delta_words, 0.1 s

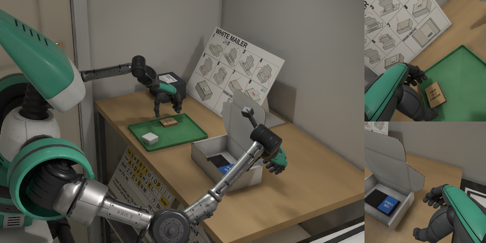R 236 874 1345, -35 86 37, 82 10 56, 60, tips 15 9 124, 21 85 125, 4 85 125, -13 85 122, -28 87 109. L -34 956 1821, 1 100 1, -89 1 -46, 67, tips 15 -6 125, 21 -88 126, 4 -88 125, -13 -88 122, -27 -89 109. Base. Camera 1834, 1 48 88, 100 -2 0

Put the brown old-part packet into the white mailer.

R right 0 open 1t500500500i500500500m500500500r500500500l500500500 L down 22 away 1 open 1t500500500i500500500m500500500r500500500l499499500 B500500500
